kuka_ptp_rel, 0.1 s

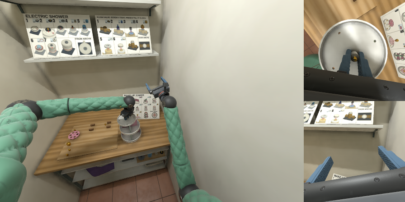R joints 21 -5 -18 117 17 -35 154, 816 47 1395, 85 48 24, 42 -87 26, 110. L joints 76 49 -95 108 -119 89 125, 750 279 1080, 14 28 -95, 89 -46 -1, 17. Torso joints 940. Base. Camera 153 12 1714, 80 6 -59, 8 -100 0

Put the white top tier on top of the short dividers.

R: PTP_REL {A1 -0.02, A2 -0.03, A3 -0.03, A4 0.04, A5 -0.05, A6 -0.02, A7 -0.01}
L: PTP_REL {A1 -0.29, A2 -0.31, A3 -0.03, A4 -0.52, A5 -0.23, A6 -0.28, A7 -0.07}
L: GRIP(0.1)
